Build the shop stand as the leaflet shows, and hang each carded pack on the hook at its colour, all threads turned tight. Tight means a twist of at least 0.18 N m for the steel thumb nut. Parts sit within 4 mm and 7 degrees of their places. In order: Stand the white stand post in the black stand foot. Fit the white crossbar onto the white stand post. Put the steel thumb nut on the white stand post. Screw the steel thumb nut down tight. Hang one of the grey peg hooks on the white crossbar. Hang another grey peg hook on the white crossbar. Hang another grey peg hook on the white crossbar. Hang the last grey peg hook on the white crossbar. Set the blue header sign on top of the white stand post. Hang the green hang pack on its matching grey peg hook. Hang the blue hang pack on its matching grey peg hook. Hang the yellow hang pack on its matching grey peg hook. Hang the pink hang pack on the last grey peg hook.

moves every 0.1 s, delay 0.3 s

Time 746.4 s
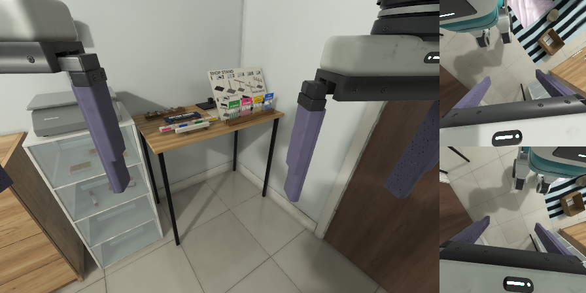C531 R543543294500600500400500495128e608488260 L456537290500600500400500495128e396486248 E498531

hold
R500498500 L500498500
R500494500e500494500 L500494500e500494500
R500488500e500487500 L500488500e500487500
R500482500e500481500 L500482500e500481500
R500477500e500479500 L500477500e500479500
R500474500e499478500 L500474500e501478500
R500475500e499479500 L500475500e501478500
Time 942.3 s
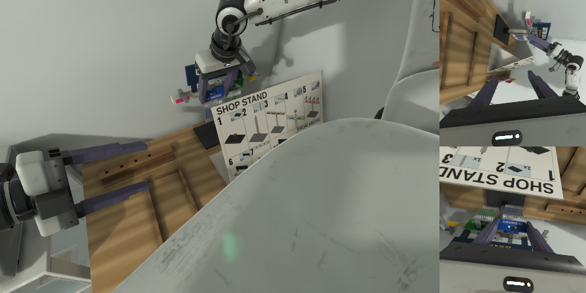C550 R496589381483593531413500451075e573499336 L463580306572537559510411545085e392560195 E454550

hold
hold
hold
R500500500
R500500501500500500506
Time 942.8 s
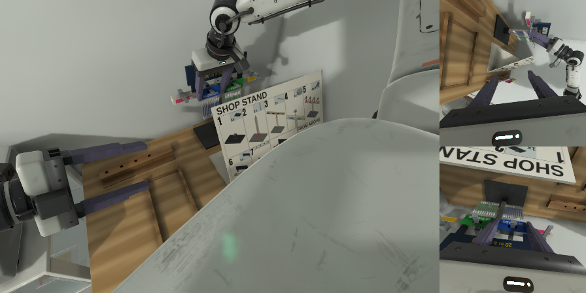C550 R494590385483593531413500451075e570500337 L463580306572537559510411545085e392560195 E454550

hold
R500500500
hold
hold
hold
R500499499
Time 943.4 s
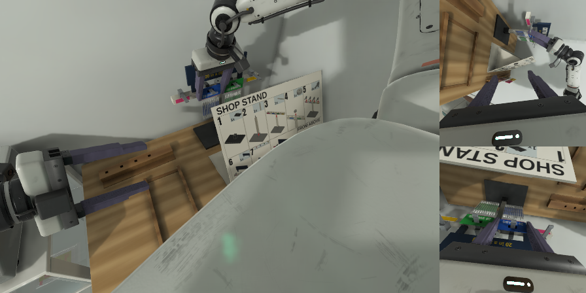C550 R494590385482593531413500451078e570500337 L463580306572537559510411545085e392560195 E454550

R501493497
R503486495
R505478493
R507472490499502500500
R514471485496511500500
R522473481492522500500
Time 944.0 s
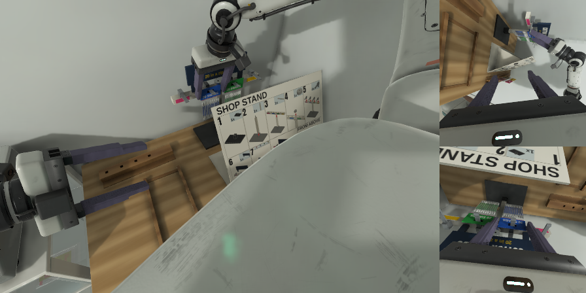C550 R495585383482593532413500451081e573498335 L463580306572537559510411545085e392560195 E454550

R527478480490530500500
R528483480490534500500
R529487480490536500500
R530489480491536500500
R532492479492536499500
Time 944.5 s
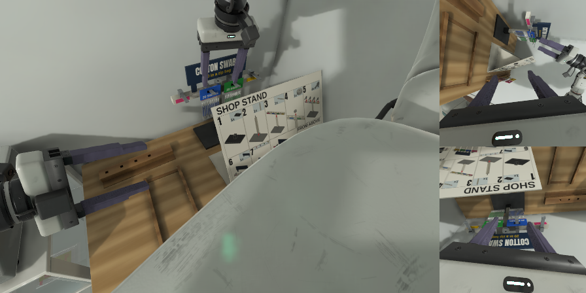C550 R505572375492596525401495485081e580493329 L463580306572537559510411545085e392560195 E454550

R533494479493536498500
R534497479494536498500
R534500479495536497500
R534504479495535497500
R534506480496535496500
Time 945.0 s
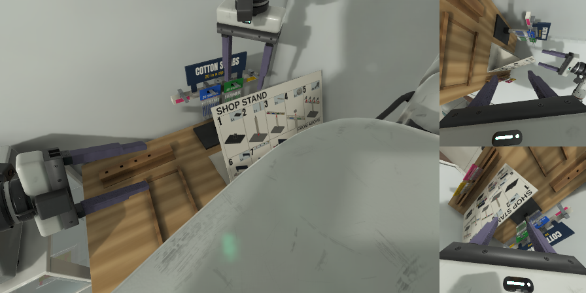C550 R522567363505599512414498551081e587491322 L463580306572537559510411545085e392560195 E454550

R534510481497536496500
R534512481498536495500
R532516482498536495500
R531518483498535495500
R529521485499535494500
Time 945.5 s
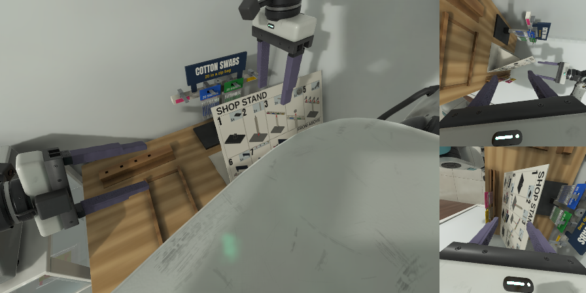C550 R540570352514599498465507593081e595490314 L463580306572537559510411545085e392560195 E454550

R528523485499535493500
R526525487499535493500
R524527488500535493500
R522529489500535493500
R520529489500534492500
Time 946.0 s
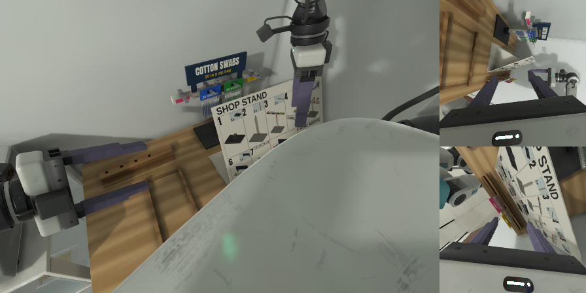C550 R557581344518597484531509595081e597488309 L463580306572537559510411545085e392560195 E454550

R517529491500530493500
R514528492500524494500
R509522494500515496500
R505515496500507498500
R502507499
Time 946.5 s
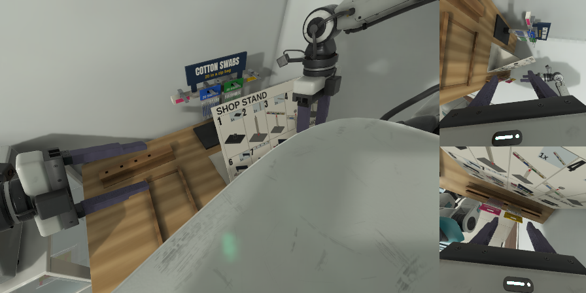C550 R568597338517595472581502559081e595488312 L463580306572537559510411545085e392560195 E454550

hold
hold
hold
hold
hold
hold
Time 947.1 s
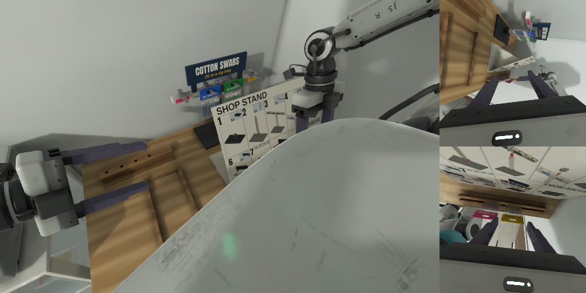C550 R570602337517594471586500550081e595489314 L463580306572537559510411545085e392560195 E454550

R501506498
R502512496
R503517495
R503519494
R504520494
R504519494
R503516495
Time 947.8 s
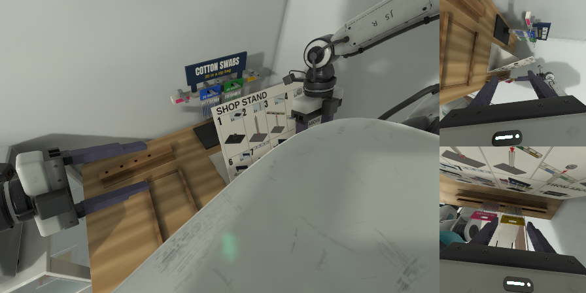C550 R571608335517594470586500550081e595492316 L463580306572537559510411545085e392560195 E454550

R502512496
R501506498
hold
R500500500
R500500500500500500497
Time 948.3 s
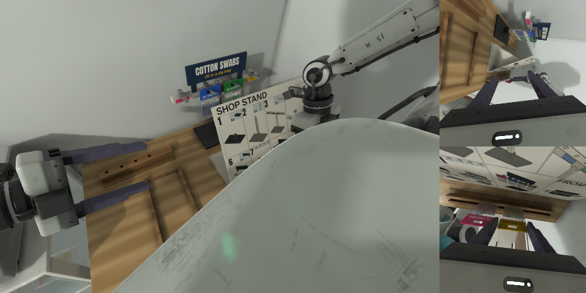C550 R572617332517594470586500550081e595495319 L463580306572537559510411545085e392560195 E454550

hold
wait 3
R500500500500500500497
hold
R500500500500500500497
hold
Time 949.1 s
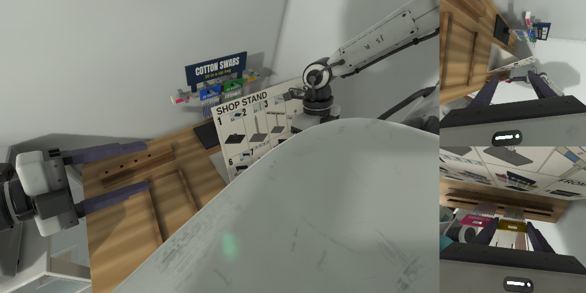C550 R572617332517594470586500550076e595495319 L463580306572537559510411545085e392560195 E454550

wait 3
R500493500
R500486500
R500480500
R499475501
R499468509500497500500
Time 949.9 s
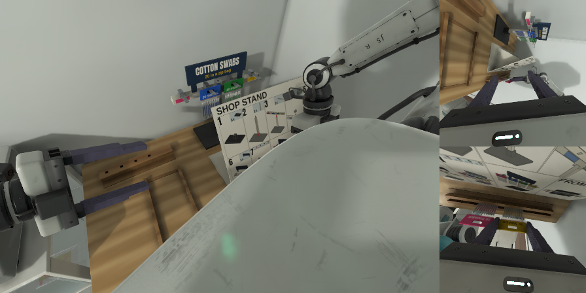C550 R572615332517594471586500550075e595493317 L463580306572538559510411545085e392560195 E454550

R498462517500492501500
R496458523499485502500
R495456525499478503500e499492491
R496456526499473504500e500494493
R496458525498470505500e502498495
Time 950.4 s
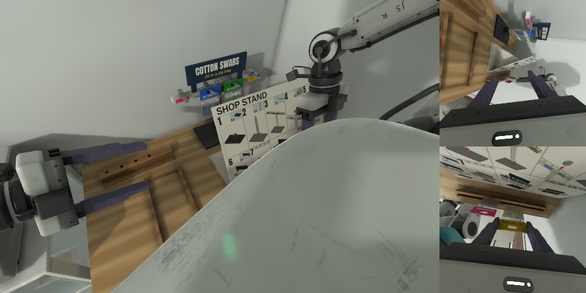C550 R571598337519594472582501558075e595486310 L463580306572537559510411545085e392560195 E454550

R496459526498469505500
R495460526498469504500
R494460526498468504500
R494461526497468504500
R493462527497468504500
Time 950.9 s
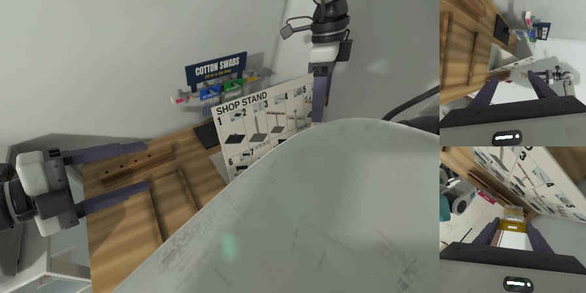C550 R569574351523595481541508591075e596485307 L463580306572537559510411545085e392560195 E454550

R493463527498467505500
R492465527498466505500
R491467527499465505500
R490471526499464504500
R490475525500463504500e491497507
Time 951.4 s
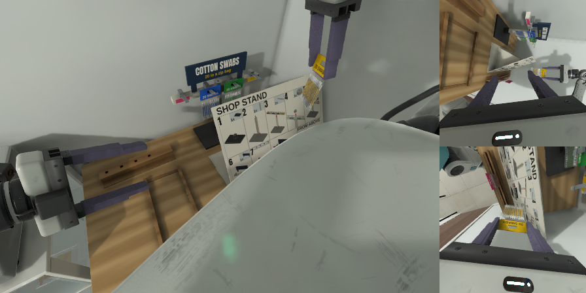C550 R565553365523597492481513597075e595487312 L463580306572537559510411545085e392560195 E454550

R489479524501462505500e490492501
R488483523502462505500e494496501
R488489521503462504500
R488496519504461504500
R488503517505461504500
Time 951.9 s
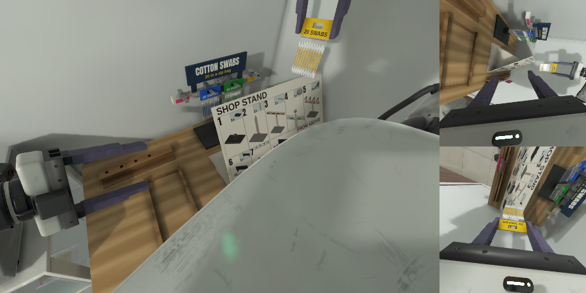C550 R559539379515599505422509562075e590486315 L463580306572537559510411545085e392560195 E454550

R487508515507462504500
R486514513509462504500
R486522512510464503500
R486533511510469502500e521547508
R485543509508475502500e517547507
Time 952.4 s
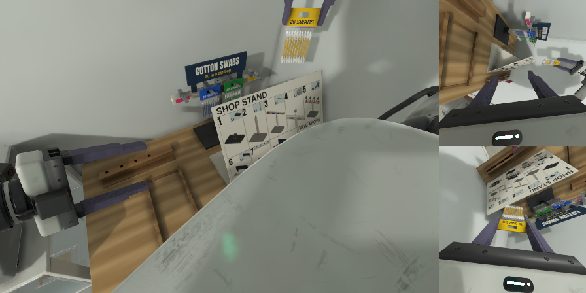C550 R553539388498598520400499495075e598497318 L463580306572537559510411545085e392560195 E454550

R484550507505484501500e511531502
R487552506503493500500e505516501
R489553506
R490553506
R492548507
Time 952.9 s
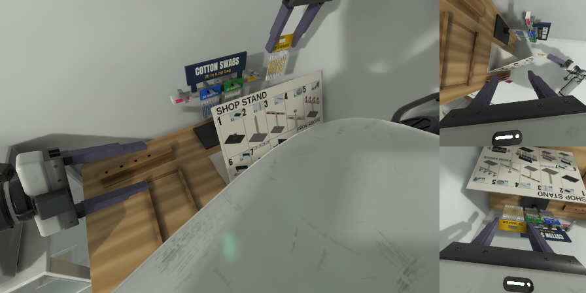C550 R544561393483594530413500451075e605516320 L463580306572538559510411545085e392560195 E454550

R493540508
R495528507
R497517504
R499507502
hold
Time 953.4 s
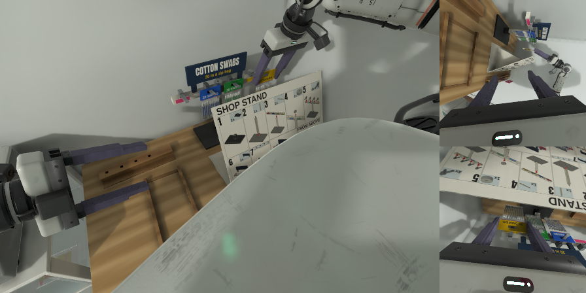C550 R540586397483594530413500451075e603522324 L463581306572538559510411545085e392560195 E454550

hold
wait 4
R500500501499500500500
R499500502498500499500
R498500503497500499500
R498500502498501499500
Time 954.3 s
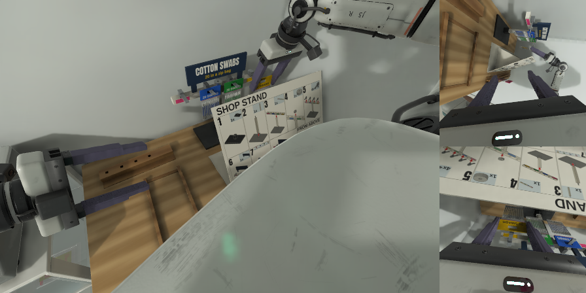C550 R539589398483594530413500451075e603523325 L463581306572537559510411545085e392560195 E454550

R498500503498501499500
R498500504498500499500
R495500508
R494500511
R493500512
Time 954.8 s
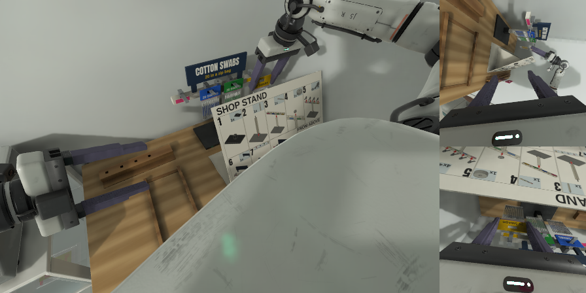C550 R538589400485595526413500451075e600530329 L463581306572537559510411545085e392560195 E454550

R493500512
R494502510
R496504508
R497503504
R499501501
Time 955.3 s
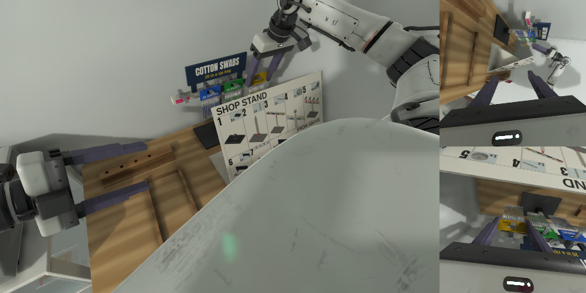C550 R535589405485596525413499451075e593541334 L463581306572538559510411545085e392560195 E454550

hold
hold
R500500500500500500506
hold
hold
hold
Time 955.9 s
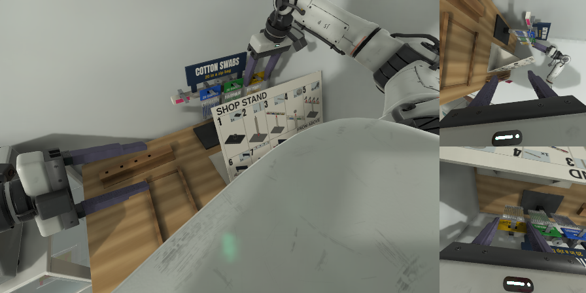C550 R534590407485596525413500451075e592543334 L463581306572537559510411545085e392560195 E454550

hold
hold
R500499500
R501493499
R502485496
R504476493
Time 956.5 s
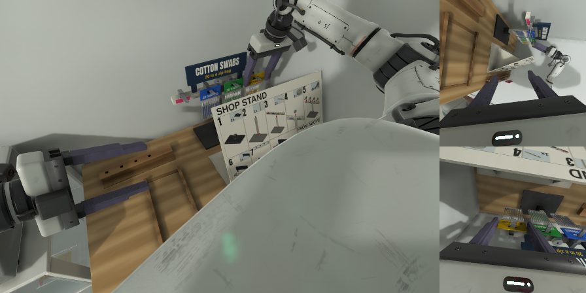C550 R534590407485596525413500451081e592543334 L463581306572537559510411545085e392560195 E454550

R506470491499502500500
R510468485497511502500
R514470478495521505500
R516475473493529506500
R516480472492533507500
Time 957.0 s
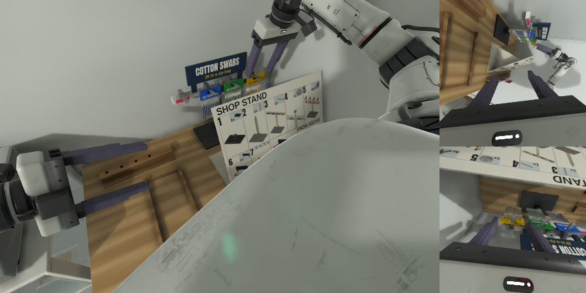C550 R537577402486596525410498457081e594539333 L463581306572537559510411545085e392560195 E454550

R514486471491535507500
R514489469490536506500
R514492468490536505500
R513495467491536504500
R512499465491536503500
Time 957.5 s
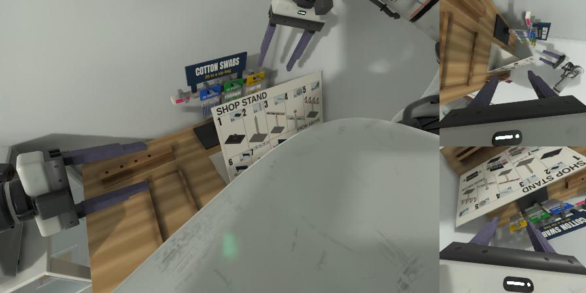C550 R545567387488598519403485518081e604523323 L463581306572537559510411545085e392560195 E454550

R510502464490536502500
R508506464490536501500
R507510464491535499500
R506513465491535498500
R504516465492536497500
